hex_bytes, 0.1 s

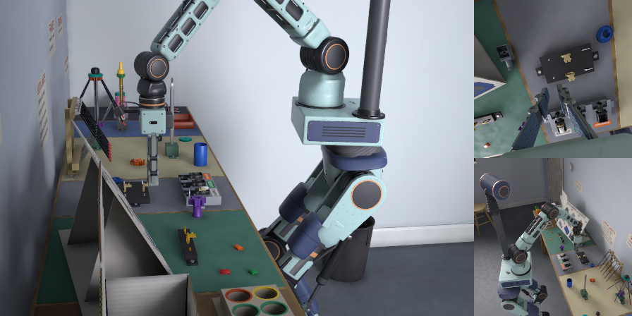R -195 511 1468, 1 100 1, -19 -1 98, 22. Base. Camera 1322, 1 30 96, 100 -4 0

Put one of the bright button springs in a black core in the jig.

877810848800800800E5A800800800
